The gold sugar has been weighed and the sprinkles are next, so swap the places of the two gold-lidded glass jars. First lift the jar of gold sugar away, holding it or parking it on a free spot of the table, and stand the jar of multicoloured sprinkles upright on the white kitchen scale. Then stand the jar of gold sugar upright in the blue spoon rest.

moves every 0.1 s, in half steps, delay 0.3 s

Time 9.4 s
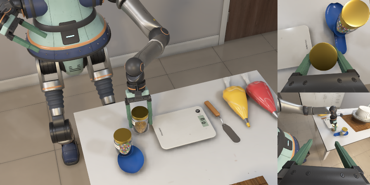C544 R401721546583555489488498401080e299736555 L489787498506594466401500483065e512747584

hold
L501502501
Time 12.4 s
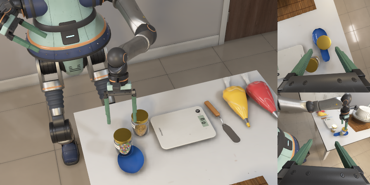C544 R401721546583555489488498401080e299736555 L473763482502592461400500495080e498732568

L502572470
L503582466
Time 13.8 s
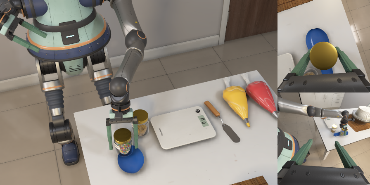C544 R401721546583555489488498401080e299736555 L473787472502592461400500496080e488736565

L500500500500500500490
L500498500500500500490
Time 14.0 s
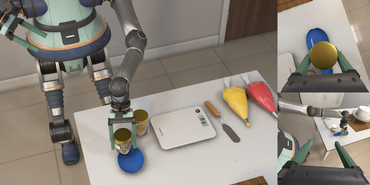C544 R401721546583555489488498401080e299736555 L473787472502592461400500496066e488736565

L500486500
L499470499
L499452499
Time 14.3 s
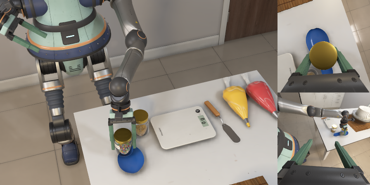C544 R401721546583555489488498401080e299736555 L473787472502592461400500496066e488736565

L500446500
L500464500
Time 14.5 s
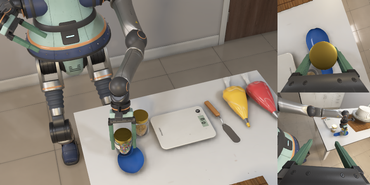C544 R401721546583555489488498401080e299736555 L473786472502592461400500496066e488736565

hold
hold
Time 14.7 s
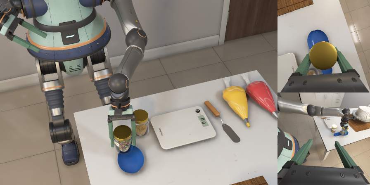C544 R401721546583555489488498401080e299736555 L473781472502592461400500496066e489734565

hold
L527498502500496500500
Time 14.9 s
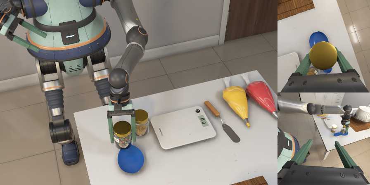C544 R401721546583555489488498401080e299736555 L473777472502592461400500496066e489732564

L557498503500492500500
L579498506499488501500
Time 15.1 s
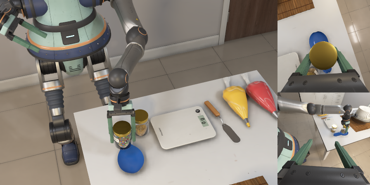C544 R401721546583555489488498401080e299736555 L473777472502592461400500496066e489732564

L589498510500486500500
L590498520500484500500
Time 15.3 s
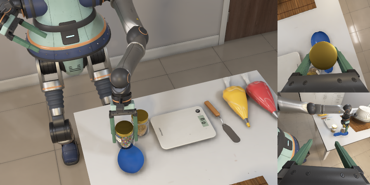C544 R401721546583555489488498401080e299736555 L477777472503592461400501494066e490732565

L589498527500482500500e541510524
L580500536500482500500
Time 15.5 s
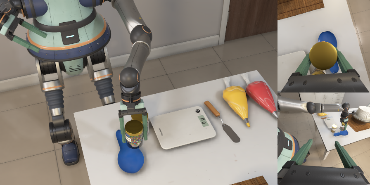C544 R401721546583555489488498401080e299736555 L486777472504592461401500489066e493732566

L576500543501482499500
L571498551501482499500
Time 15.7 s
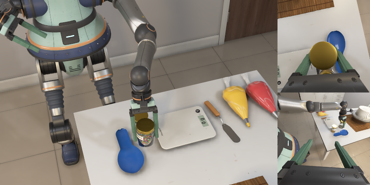C544 R401721546583555489488498401080e299736555 L496777474507592461402500482066e498731568

L565498560500482500500
L562498565500484500500
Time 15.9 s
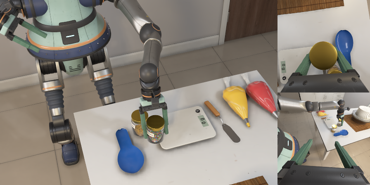C544 R401721546583555489488498401080e299736555 L505777478509592462403500476066e502733571

L558502564500486500500
L544506550500490500500
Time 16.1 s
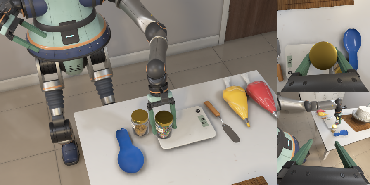C544 R401721546583555489488498401080e299736555 L513777484512592463405500469066e508735575

L527512530501494501500
L517518517501496501500
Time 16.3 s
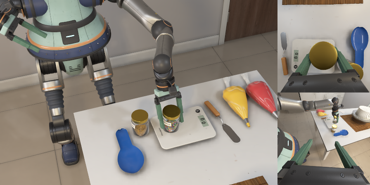C544 R402721546583555489488498401080e299736555 L520777491515592463407500464066e515737582

L511524511
L507528507
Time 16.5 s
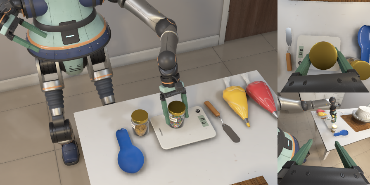C544 R402721546583555489488498401080e299736555 L524778496516592464408500461066e519738587

L503528506
L500524503501498499500
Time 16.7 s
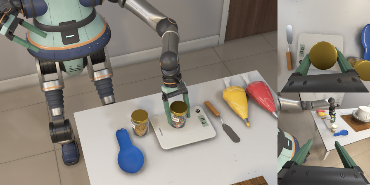C544 R401721546583555489488498401080e299736555 L526780497515592464409500459066e520739589

L500516500
L499508499500500500500
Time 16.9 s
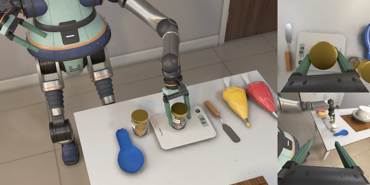C544 R402721546583555489488498401080e299736555 L526784498515592464409500459066e520740590

hold
hold
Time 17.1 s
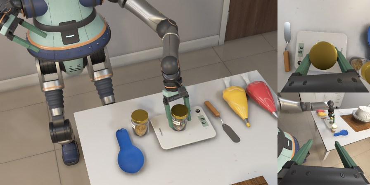C544 R402721546583555489488498401080e299736555 L527786498516592465409500459066e520742590

L500502500500500500514
hold
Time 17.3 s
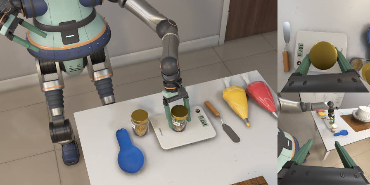C544 R401721546583555489488498401080e299736555 L527786498516592464409500459066e520742590

L500502500
hold
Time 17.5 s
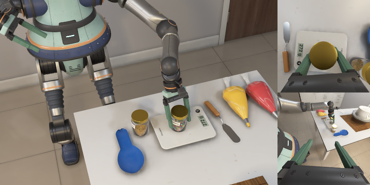C544 R401721546583555489488498401080e299736555 L527786498516592464409500459066e520742590

L497488506
L493464513
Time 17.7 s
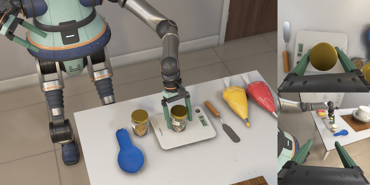C544 R401721546583555489488498401080e299736555 L527787498516592464409500459080e520742590

L489438523
L484422530500502500500
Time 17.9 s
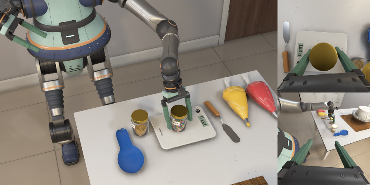C544 R401721546583555489488498401080e299736555 L526786498516592464409500459080e520742590

L483424528500504500500
L482438524501506501500
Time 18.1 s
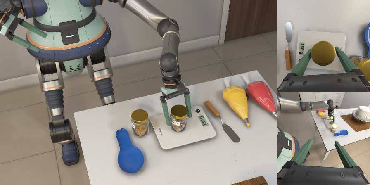C544 R401721546583555489488498401080e299736555 L525781500516592464409500459080e521741591

L477456517501508501500
L473470513501508501500e500498497
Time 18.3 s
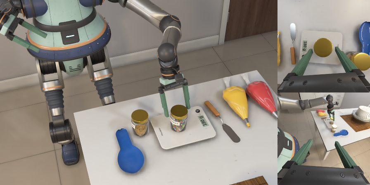C544 R401721546583555489488498401080e299736555 L524772503516592464408500460080e524739593

L467480510501506501500
L460488506500508500500
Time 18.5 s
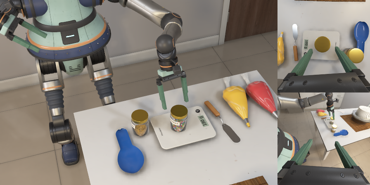C544 R401721546583555489488498401080e299736555 L522766506515592464408500462080e525736594

L448496501500510500500
L432506500503514500500
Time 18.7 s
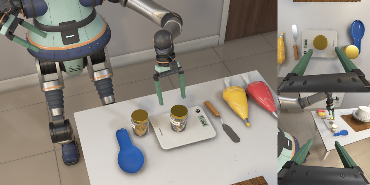C544 R401721546583555489488498401080e299736555 L519763507514592463407500465080e525736594

L418514497503516500500
L407520494500516500500
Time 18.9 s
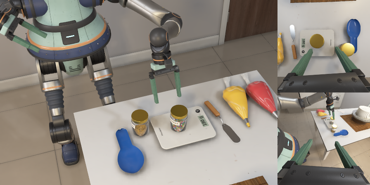C544 R401721546583555489488498401080e299736555 L514762508513592463405500468080e525736594

L411520495500514500500
L428516498500512500500
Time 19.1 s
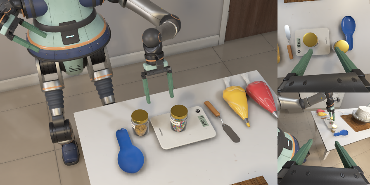C544 R401721546583555489488498401080e299736555 L506763508511592463404500473080e524737592

L453510498
hold
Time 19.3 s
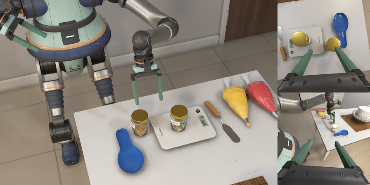C544 R401721546583555489488498401080e299736555 L495765508509592462402500479080e521739590

L497500500501502501500
hold
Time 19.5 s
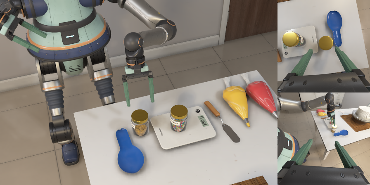C544 R401721546583555489488498401080e299736555 L488767508507592462402501483080e519740588

L500500500500500500500
L501512493
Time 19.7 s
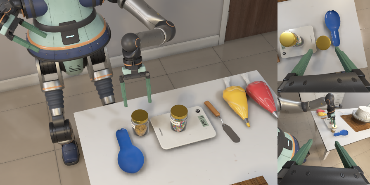C544 R401721546583555489488498401080e299736555 L487767508507592462402500483080e518741587

L503534486
L506558477
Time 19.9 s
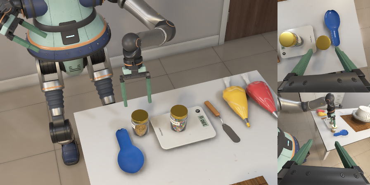C544 R401721546583555489488498401080e299736555 L487767508506592462401500483080e518741587

L509578469
L509576469
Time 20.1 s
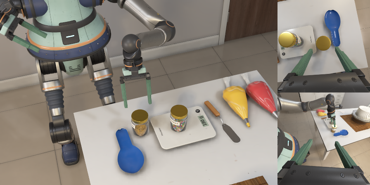C544 R401721546583555489488498401080e299736555 L487769507507592462401500483080e518741587

L506564475
L504544482
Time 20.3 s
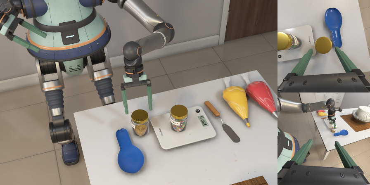C544 R401721546583555489488498401080e299736555 L488776504507592463401500483080e517743587

L504532487
L503518492
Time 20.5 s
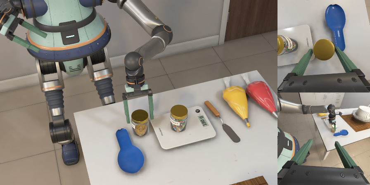C544 R401721546583555489488498401080e299736555 L489784501506593463401500483080e515746586

hold
hold
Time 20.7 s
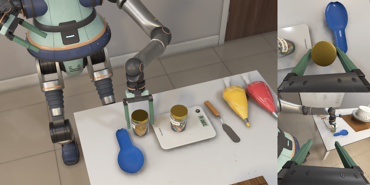C544 R401721546583555489488498401080e299736555 L489789499507593463401500483080e514747586

L500500500500500500460
L500500500500500500460
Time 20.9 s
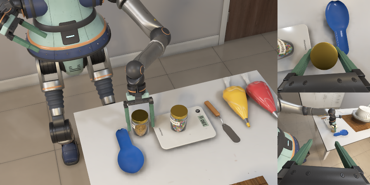C544 R401721546583555489488498401080e299736555 L489790498506592462401500483080e513748586

L500500500500500500460
L500500500500500500460
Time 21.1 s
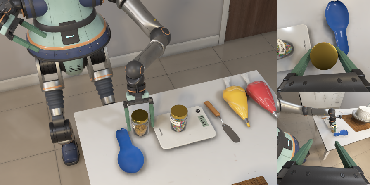C544 R401721546583555489488498401080e299736555 L489790498506592462401500483080e513748586

L500500500500500500490
L500500500500500500490
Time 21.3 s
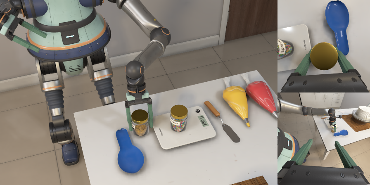C544 R401721546583555489488498401080e299736555 L489790498506592462401500483066e513748586

L500496500500500500490
L500482500
L500462500
L500442500
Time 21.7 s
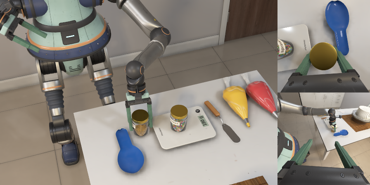C544 R401721546583555489488498401080e299736555 L489790498506592462401500483065e513748586

L499436499
L499458499
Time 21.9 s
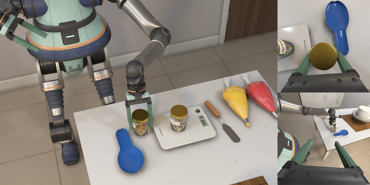C544 R402721546583555489488498401080e299736555 L489789498506592462401500483065e513747586

L499486501
hold
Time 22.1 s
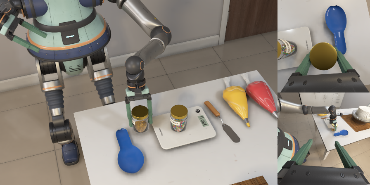C544 R401721546583555489488498401080e299736555 L489783498507592462401500483065e514745585

hold
L486500477500502500500
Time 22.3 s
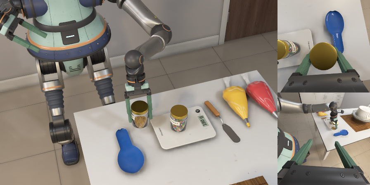C544 R401721546583555489488498401080e299736555 L489778498507592462401500483065e514743584

L469500452500506500500
L455500432500510500500
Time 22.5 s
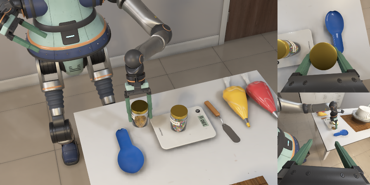C544 R401721546583555489488498401080e299736555 L489778498507592462401500483065e514743584

L448498422497512500500
L452498426497512500500
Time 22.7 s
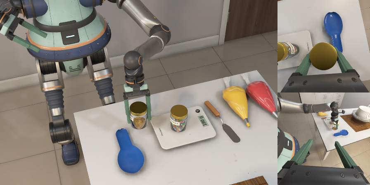C544 R402721546583555489488498401080e299736555 L487778495506593463401500485065e512742582

L461502440499510499500
L475506460500506500500
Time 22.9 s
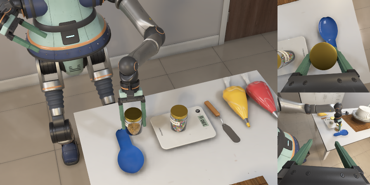C544 R402721546583555489488498401080e299736555 L482778487504593463401500489065e507740576

L485510476499504501500
L492516486
